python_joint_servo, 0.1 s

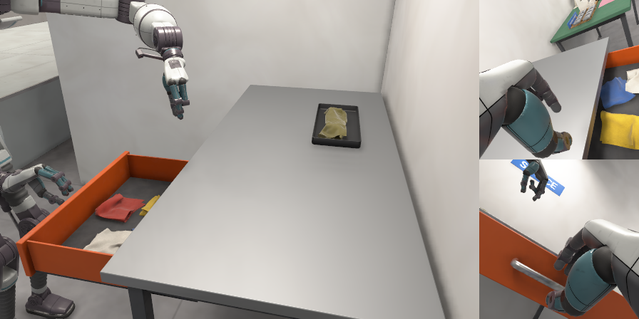R joints 5 42 -66 116 -88 -69 108, 393 -95 793, 82 2 -58, 58 0 82, 40, tips 21 28 153, 30 88 154, 6 89 154. L joints 89 52 -89 103 82 -35 -3, 715 107 1025, 11 -14 -98, -59 79 -18, 23, tips 21 -28 153, 23 -88 155, 9 -54 93. Torso joints 545. Base. Camera 1188 -982 1435, -22 87 -44, 97 24 0
right.servo_j([0.090, 0.732, -1.144, 2.016, -1.540, -1.210, 1.888])
right.gripper.move(0.040)
right.move_thumb(0.021, 0.028, 0.153)
right.move_index(0.030, 0.088, 0.154)
right.move_middle(0.006, 0.089, 0.154)
left.servo_j([1.554, 0.901, -1.553, 1.791, 1.431, -0.616, -0.051])
left.gripper.move(0.023)
left.move_thumb(0.021, -0.028, 0.153)
left.move_index(0.023, -0.088, 0.155)
left.move_middle(0.009, -0.054, 0.093)
torso.move(0.545)
base.move(0.000, 0.000, 0.000)

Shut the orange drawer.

right.servo_j([0.102, 0.721, -1.139, 1.986, -1.535, -1.199, 1.904])
right.move_thumb(0.022, 0.028, 0.154)
right.move_index(0.030, 0.088, 0.155)
right.move_middle(0.006, 0.089, 0.155)
left.move_index(0.022, -0.088, 0.154)
